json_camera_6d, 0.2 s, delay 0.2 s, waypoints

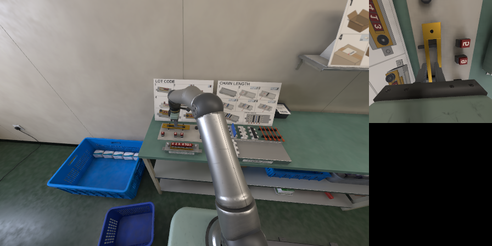R -59 5 869, 0 71 71, -10 70 -70, 19. Camera 652, 0 -71 -70
{"arm": {"position": [-0.059, 0.005, 0.869], "rotation": [0.995, 0.069, -0.071, -0.099, 0.702, -0.705], "gripper": 0.019}}

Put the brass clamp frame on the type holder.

{"arm": {"position": [-0.061, 0.010, 0.860], "rotation": [0.995, 0.069, -0.071, -0.099, 0.702, -0.705], "gripper": 0.019}}
